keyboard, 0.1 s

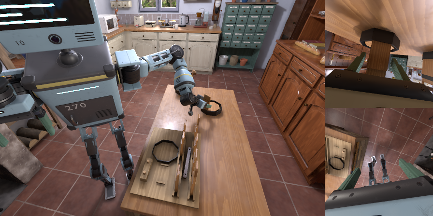R -398 325 301, 0 100 0, -94 0 -34, 110. L 285 621 859, 70 52 50, -57 -1 82, 72. Base. Camera 1510, -1 61 80, 100 2 0

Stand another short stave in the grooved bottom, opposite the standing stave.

L> a6 r4 s4
